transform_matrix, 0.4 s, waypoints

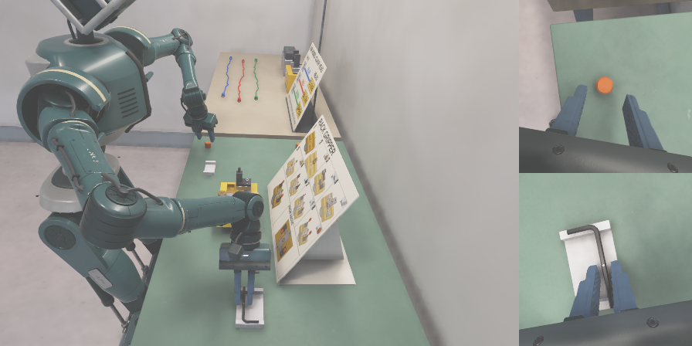R 435 -386 22, 1 -43 -90, -100 0 0, 14. L 268 341 53, 13 41 -90, 94 -33 -1, 43. Base. Camera 435 -957 705, 3 85 -53, 100 -1 5
right matrix: 0.002 -1.000 0.006 0.435 -0.901 -0.005 -0.433 -0.386 0.433 -0.005 -0.901 0.022; gripper: 0.014
left matrix: 0.304 0.944 0.129 0.268 0.852 -0.330 0.406 0.341 0.425 -0.013 -0.905 0.053; gripper: 0.043
base: 0.000 0.000 0.000

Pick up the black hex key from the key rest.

right matrix: 0.004 -1.000 0.002 0.434 -0.903 -0.004 -0.429 -0.385 0.429 0.000 -0.903 0.020; gripper: 0.000
left matrix: 0.307 0.943 0.128 0.269 0.852 -0.332 0.405 0.341 0.425 -0.015 -0.905 0.054
